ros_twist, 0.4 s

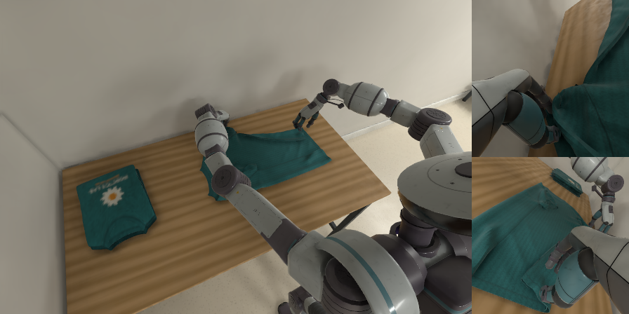R 811 -259 81, 0 0 -100, 3 100 0, 36, tips 22 30 153, 30 86 154, 6 87 155. L 1022 166 23, 14 4 -99, -53 85 -4, 28, tips 21 -34 153, 30 -82 155, 6 -82 155. Base. Camera 99 501 1080, 53 -26 -81, -40 -92 3

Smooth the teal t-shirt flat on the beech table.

right_twist: {linear: {x: 0.000, y: 0.000, z: 0.000}, angular: {x: 0.00, y: 0.00, z: 0.00}}
right_gripper: {position: 0.036}
right_thumb: {thumb_x: 0.000, thumb_y: 0.000, thumb_z: 0.000}
right_index: {index_x: 0.000, index_y: 0.000, index_z: 0.000}
right_middle: {middle_x: 0.000, middle_y: 0.000, middle_z: 0.000}
left_twist: {linear: {x: 0.001, y: 0.000, z: -0.010}, angular: {x: 0.00, y: 0.00, z: 0.00}}
left_gripper: {position: 0.028}
left_thumb: {thumb_x: 0.000, thumb_y: 0.000, thumb_z: 0.000}
left_index: {index_x: 0.000, index_y: 0.000, index_z: 0.000}
left_middle: {middle_x: 0.000, middle_y: 0.000, middle_z: 0.000}
cmd_vel: {linear: {x: 0.000, y: 0.000}, angular: {z: 0.000}}
